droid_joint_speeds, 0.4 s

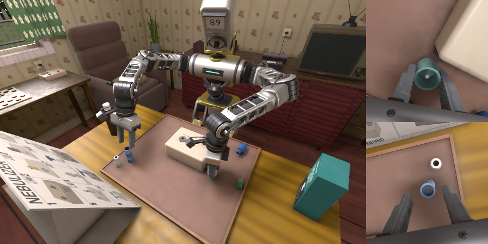R joints 109 10 -118 43 -67 75 -147, 649 -137 118, 26 -2 -97, -6 -100 0, 48. L joints 107 25 -115 64 112 -82 -45, 565 192 57, 0 0 -100, -98 -19 0, 35. Torso joints 341. Base. Camera 951 299 584, -68 -40 -62, -49 87 -3

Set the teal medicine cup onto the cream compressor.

[0.00, -0.01, 0.00, -0.01, 0.00, 0.00, -0.01, 0.57, 0.28, -0.10, 0.05, -0.12, 0.17, -0.31, -0.02, 0.78, 0.000, 0.000, 0.000, 0.000]
